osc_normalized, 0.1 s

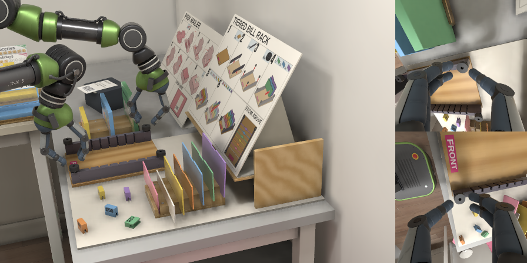R 389 -46 87, 23 -1 -97, 97 -2 23, 28, tips 0 -23 145, 12 22 146, -12 23 146. L 615 126 84, -21 9 -97, 90 -37 -23, 28, tips 0 23 145, 12 -23 146, -12 -23 146. Base. Camera 352 -1324 691, 25 88 -41, 95 -29 -5

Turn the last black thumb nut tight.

[0.002, 0.000, -0.027, 0.006, 0.000, 0.061, 0.75, 0.000, 0.059, -0.020, 0.000, -0.044, -0.013, 0.000, -0.048, -0.013, -0.001, 0.001, -0.031, -0.002, -0.010, 0.000, 0.71, 0.000, -0.038, -0.019, 0.000, 0.034, -0.013, 0.000, 0.030, -0.013, 0.000, 0.000, 0.000]
